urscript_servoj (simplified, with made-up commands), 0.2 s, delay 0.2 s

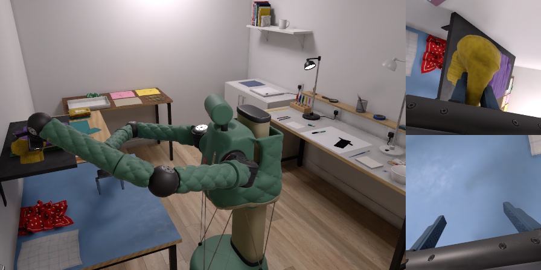R joints 82 53 -77 118 102 -71 -27, 679 -122 96, 0 50 -87, 100 0 -1, 110. L joints 111 26 -83 62 121 -69 45, 992 35 490, 30 -68 -67, -3 -70 71, 22. Torso joints 467. Base. Camera 838 1439 1065, -38 -84 -40, -91 41 0
right: servoj([1.4229, 0.9272, -1.3362, 2.0595, 1.7746, -1.2421, -0.4704])
right: rq_move(0)
left: servoj([1.9327, 0.4455, -1.4468, 1.0809, 2.1068, -1.2003, 0.7895])
left: rq_move(203)
set_torso([0.467])
set_base([0.000, 0.000, 0.0000])

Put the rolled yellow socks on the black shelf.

right: servoj([1.4230, 0.9266, -1.3367, 2.0606, 1.7730, -1.2415, -0.4687])
left: servoj([1.9135, 0.3362, -1.4688, 0.9399, 2.0788, -1.1617, 0.7833])
left: rq_move(206)
set_torso([0.468])
set_base([0.000, 0.000, -0.0004])
